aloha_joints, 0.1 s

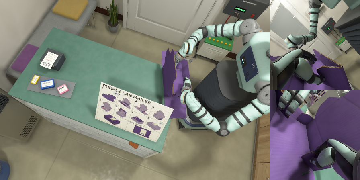R joints 45 32 -36 103 61 -80 30, 531 -66 920, 18 -1 -98, 70 71 12, 0, tips 12 32 103, 18 41 105, 2 42 104. L joints 43 34 -28 95 125 -94 -29, 432 57 944, -7 -34 -94, 19 92 -34, 49, tips 11 -8 104, 18 -71 105, 3 -70 105. Torso joints 266. Base. Camera 872 575 2101, -8 -38 -92, -100 1 8
[0.746, 0.587, -0.480, 1.667, 2.190, -1.640, -0.504, 0.61, 0.011, -0.008, 0.104, 0.018, -0.071, 0.105, 0.003, -0.070, 0.105, 0.793, 0.563, -0.632, 1.800, 1.071, -1.396, 0.530, 0.00, 0.012, 0.032, 0.103, 0.018, 0.041, 0.105, 0.002, 0.042, 0.104, 0.266, 0.000, 0.000, 0.000]

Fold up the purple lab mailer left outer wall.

[0.752, 0.585, -0.483, 1.658, 2.195, -1.645, -0.508, 0.60, 0.012, -0.010, 0.104, 0.018, -0.070, 0.105, 0.003, -0.070, 0.105, 0.784, 0.558, -0.638, 1.778, 1.066, -1.376, 0.509, 0.00, 0.018, 0.063, 0.086, 0.015, 0.019, 0.091, 0.004, 0.032, 0.099, 0.265, 0.000, 0.000, 0.000]
